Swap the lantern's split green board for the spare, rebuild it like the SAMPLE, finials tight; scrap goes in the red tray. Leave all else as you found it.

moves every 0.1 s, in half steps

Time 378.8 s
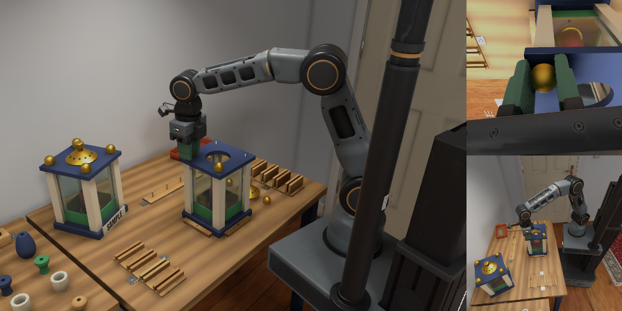C528 R473631493500600500550500586025e552562469

R500500500500550500500
R500500500500594500500
R500500500500616500500
R502500501498620499500
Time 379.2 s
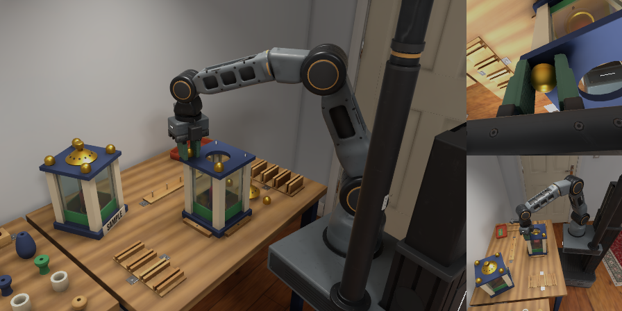C528 R473631493499600500589500545025e552562469

R502500501498620499500
R502500501498622499500
R502500501498622499500
R502500501499622497500
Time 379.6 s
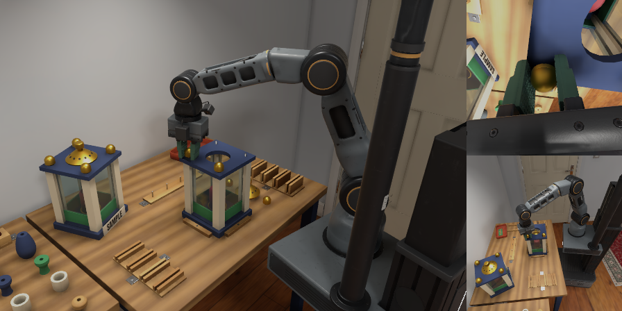C528 R473631493499600500591501459025e552561469

R502500501499622497500
R502498501498620499500
R503500499498620499500
R503500499497622498500
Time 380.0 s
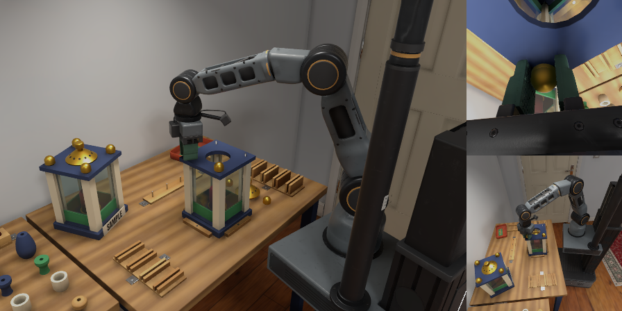C528 R473631493499600501525501403025e552562469

R503500499497622498500
R503500499498622499500
R503500499498622499500
R503500499497620501500
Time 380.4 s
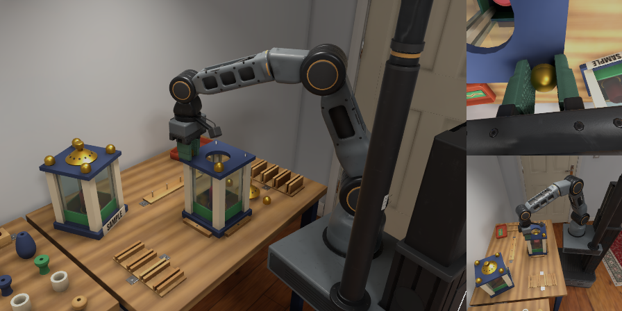C528 R473631493500600501440501420025e552562469

R503500499497620501500
R503498499497622501500
R503498499497622501500
R501498498498622499500
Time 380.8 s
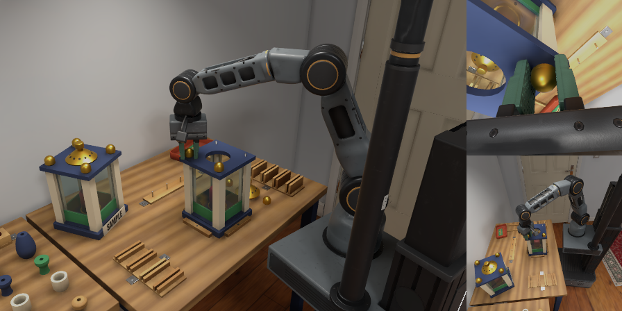C528 R473631493500600500400500497025e552562469

R501498498498620499500
R501498498498620499500
R501498498498622499500
R501498498498622499500
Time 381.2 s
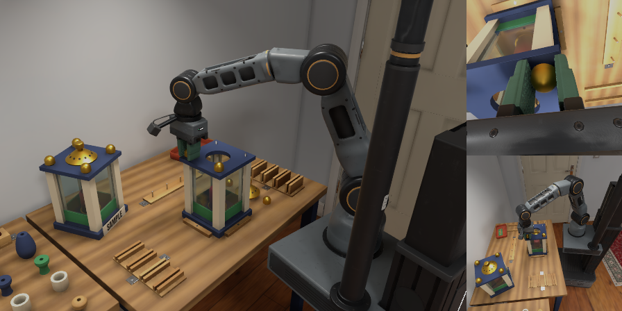C528 R473631493500600500435500576025e552562469

R500498500498622499500
R500498500498612499500
R500498500498572499500
hold
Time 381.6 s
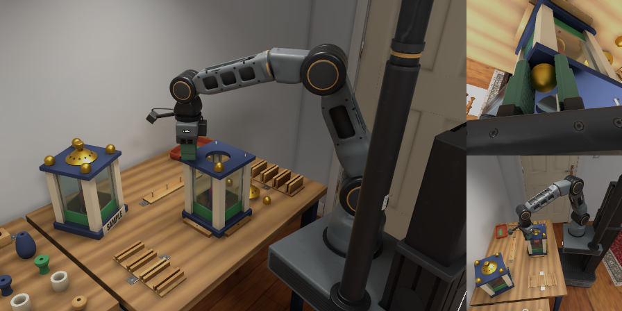C528 R473631493500600501504499600025e552562469

hold
hold
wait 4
R500496500499500502510
R500496500499500502508
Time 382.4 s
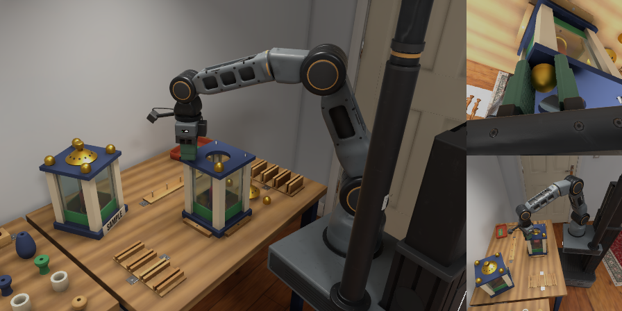C528 R473631493500600500505500600025e552562469

hold
hold
hold
hold
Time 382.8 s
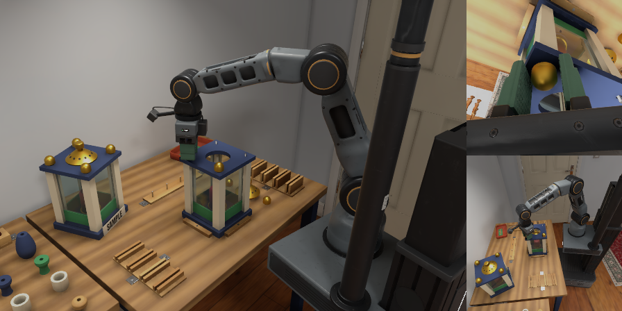C528 R473630493499600500505500600033e552561469

R500502500500474500500
R500502500500426500500
R500500500500392500500
R502500501500380500500
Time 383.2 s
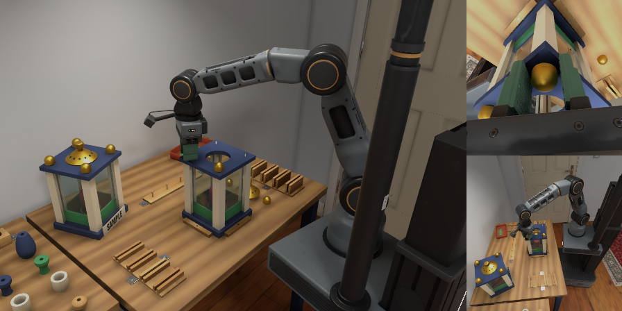C528 R473631493500600500460500592033e552562469

R502500501502380501500
R500500500502380501500
R500500500502378501500
R500500500500378500500
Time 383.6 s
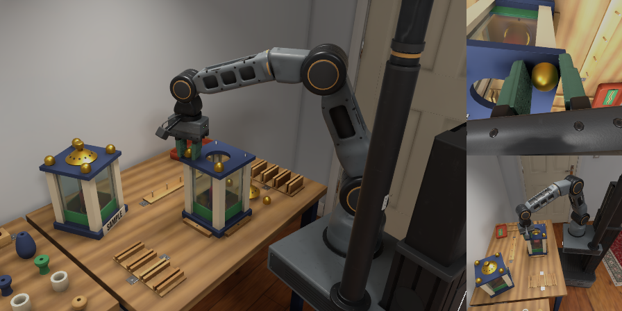C528 R473631493500600500404500527033e552562469

R500500500500380500500
R500500500500380500500
R500500500502378501500
R500500500502378501500
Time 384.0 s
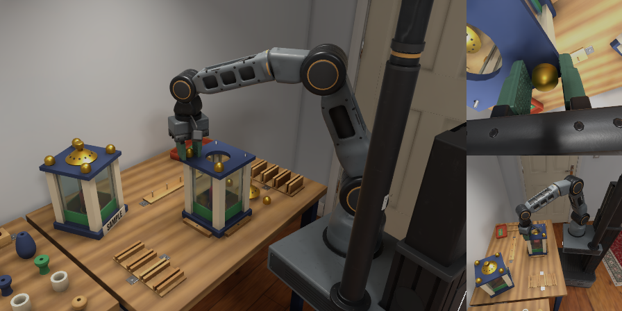C528 R473631493500600500419500442033e552562469

R500500500500378500500
R500500500500378500500
R500500500500380500500
R500498500500380500500
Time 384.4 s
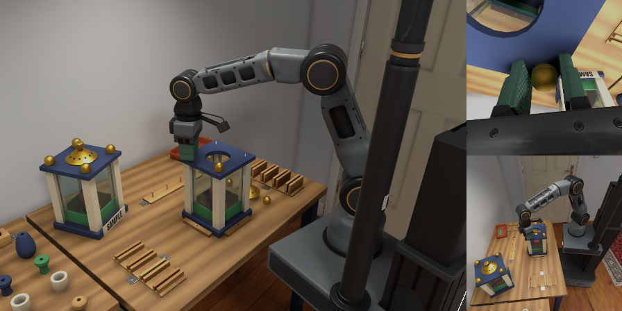C528 R473631493500600500495500400033e552562469

R500500500502380501500
R500500500501378503500
R500500500500378500500
R502500501500378500500
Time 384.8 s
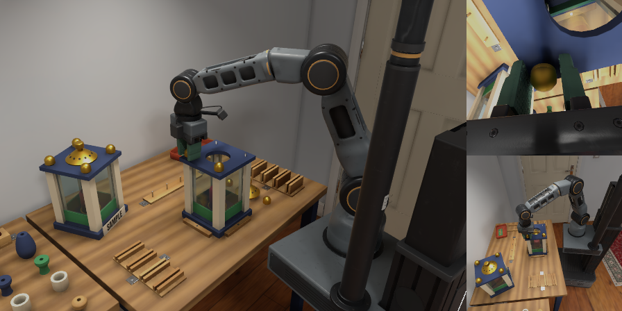C528 R473631493500600500575500434033e552562469

R500500500502380501500
R500498500501380503500
R500500500500378500500
R500500500500378500500
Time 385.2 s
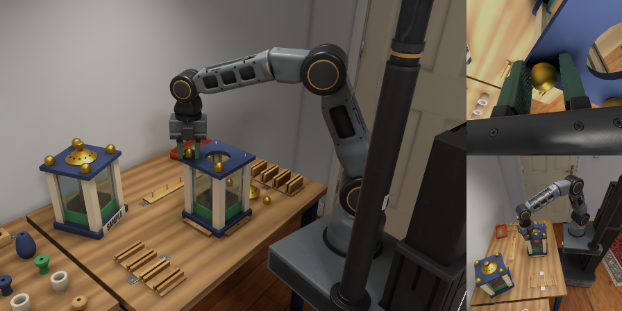C528 R473631493500600500599500517033e552562469

R500500500502380501500
R500500500501380503500
R500500500500406500467
R502500501500452500500
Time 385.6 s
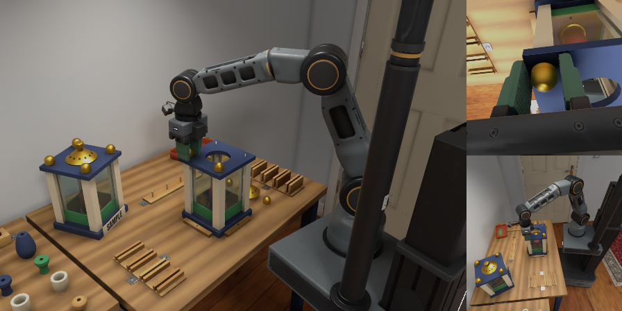C528 R473631493500600500555500583033e552562469

hold
hold
hold
hold
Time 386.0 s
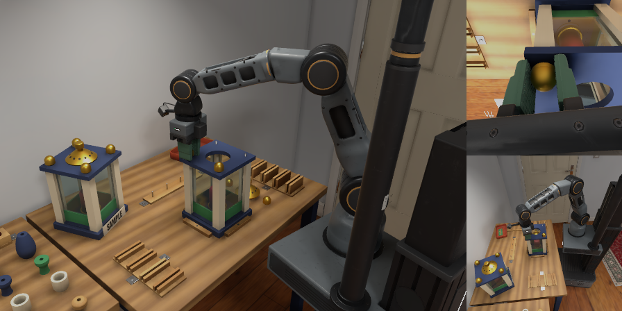C528 R473631493500600500550500587024e552562469

R499498502500528500500
R499498502500574500500
R499498502500608500500
R500498500498620499500
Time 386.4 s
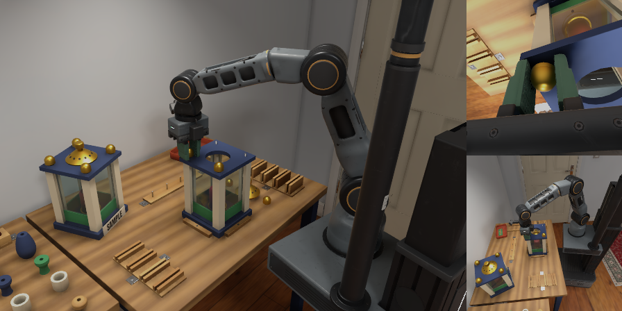C528 R473631493500600500583500555024e552562469

R502498501498622499500
R502498501498622499500
R502498501501622498500
R502498501499622497500
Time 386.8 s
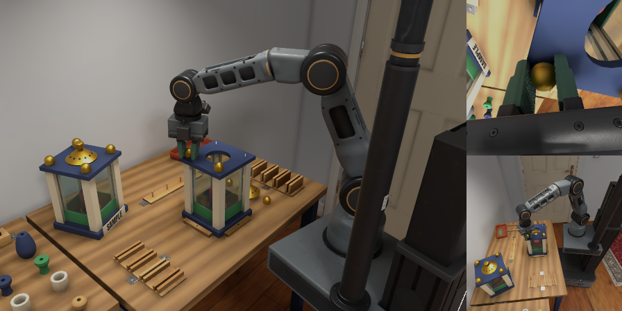C528 R473631493499600500595501469024e552562469

R502498501498622499500
R503498502498622499500
R503498502498622499500
R503500499498620499500
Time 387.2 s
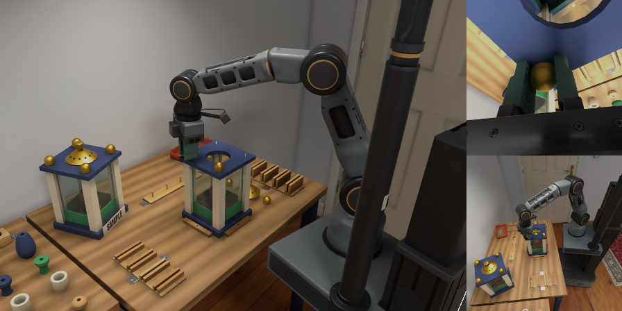C528 R473631493499600500535501406024e552562469

R503500499498620499500
R503500499497620498500
R504498500497622498500
R503498499497622498500
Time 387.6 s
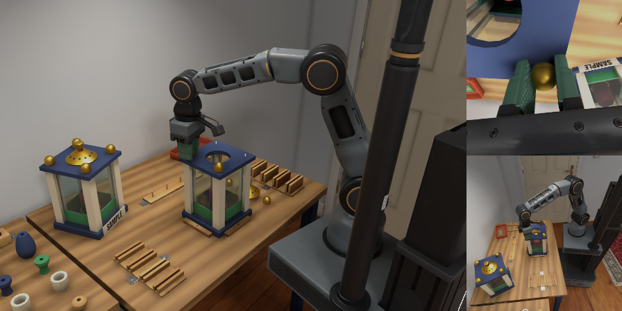C528 R473631493500600500450500414024e552562469

R503498499498622499500
R503498499498622499500
R503498499498620499500
R503498499498620499500
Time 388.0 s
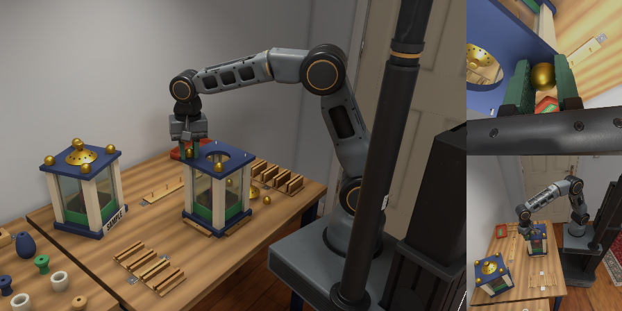C528 R473631493500600500401500485024e552562469

R501498498498622499500
R501498498498622499500
R501498498498620499500
R501498498498620499500
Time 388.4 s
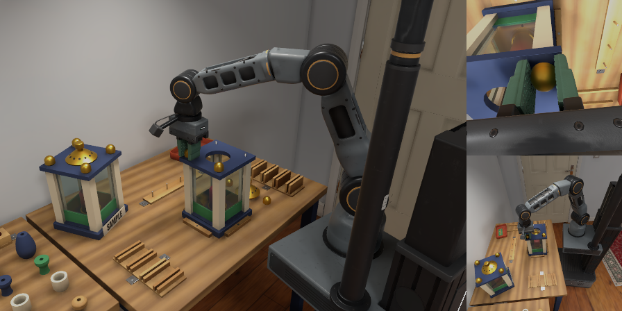C528 R473631493500600500426500568024e552562469

R501498498498622499500
R500498500498622499500
R500498500498594499500
R500498500498548499500
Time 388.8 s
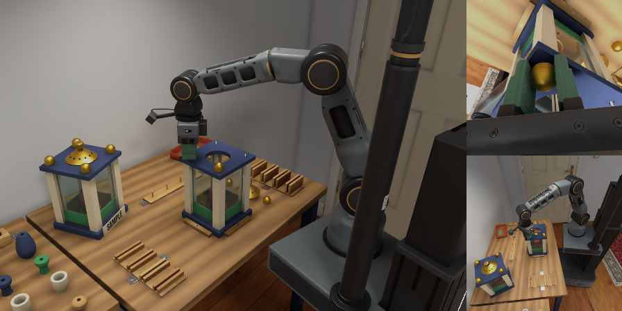C528 R473631493499600500500500600024e552561469

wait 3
R500498500500500500510
R500498500500500500509
hold
hold
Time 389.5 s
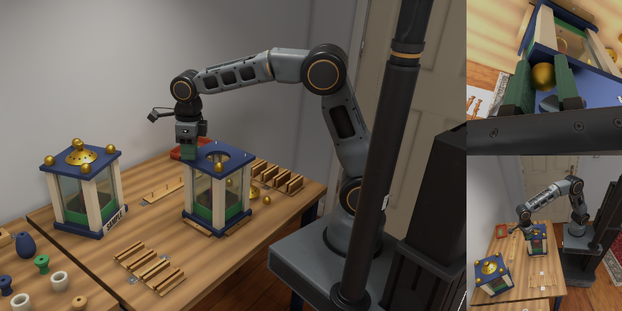C528 R473631493500600500506500600024e552561469

hold
hold
hold
hold
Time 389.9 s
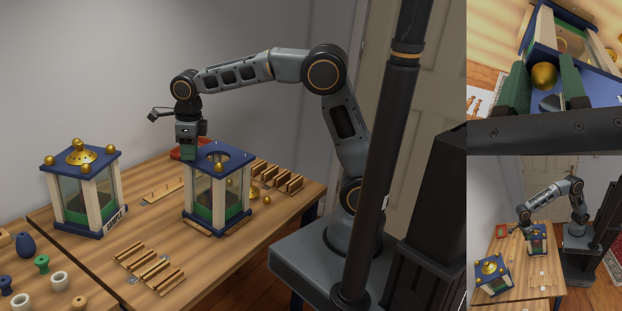C528 R473631493500600500506500600033e552561469

R500500500500472500500
R500500500500426500500
R500500500500392500500
R500500500500380500500
